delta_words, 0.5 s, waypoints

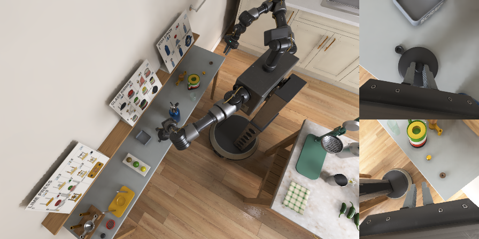R 294 1205 1088, -36 90 -22, -53 0 85, 15. L -228 1428 474, -37 93 1, 4 0 100, 20. Base. Camera 2250, -6 92 38, 100 7 0

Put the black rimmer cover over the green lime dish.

R right 0 open 1 L left 47 up 150 away 80 cw 4 close 20 B500500500
